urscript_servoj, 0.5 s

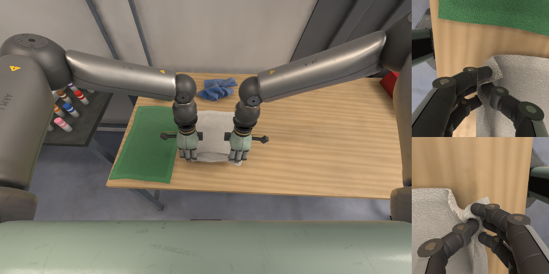R joints 103 23 -128 110 -55 10 -4, 424 -121 886, -16 1 -99, -99 4 16, 4, tips 0 -11 145, 23 -3 145, 0 11 146, -23 3 146. L joints 93 18 -114 102 -69 7 -9, 429 65 886, -17 1 -99, 99 -5 -17, 3, tips 0 10 144, 23 5 144, 0 -10 147, -23 -2 146. Torso joints 786. Base. Head 0 57. Camera 125 0 1499, 54 0 -84, 0 -100 0
servoj([1.7980, 0.3949, -2.2426, 1.9151, -0.9635, 0.1724, -0.0751]) # right
rq_move(248) # right
set_thumb([0.000, -0.011, 0.145]) # right
set_index([0.023, -0.003, 0.145]) # right
set_middle([0.000, 0.011, 0.146]) # right
set_ring([-0.023, 0.003, 0.146]) # right
servoj([1.6199, 0.3126, -1.9851, 1.7834, -1.1965, 0.1245, -0.1641]) # left
rq_move(250) # left
set_thumb([0.000, 0.010, 0.144]) # left
set_index([0.023, 0.005, 0.144]) # left
set_middle([0.000, -0.010, 0.147]) # left
set_ring([-0.023, -0.002, 0.146]) # left
set_torso([0.786])
set_base([0.000, 0.000, 0.0000])
set_head([0.0004, 0.9996])

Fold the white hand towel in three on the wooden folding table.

servoj([1.7346, 0.3010, -2.2536, 1.5781, -1.0309, 0.4755, -0.2853]) # right
rq_move(255) # right
set_thumb([0.000, 0.003, 0.138]) # right
set_index([0.023, -0.007, 0.143]) # right
set_middle([0.000, 0.003, 0.144]) # right
set_ring([-0.023, -0.004, 0.143]) # right
servoj([1.5925, 0.1836, -2.0319, 1.4036, -1.2582, 0.4042, -0.4168]) # left
rq_move(255) # left
set_thumb([0.000, -0.002, 0.138]) # left
set_index([0.023, 0.007, 0.143]) # left
set_middle([0.000, 0.000, 0.143]) # left
set_ring([-0.023, 0.003, 0.143]) # left
set_base([0.000, 0.000, 0.0001])
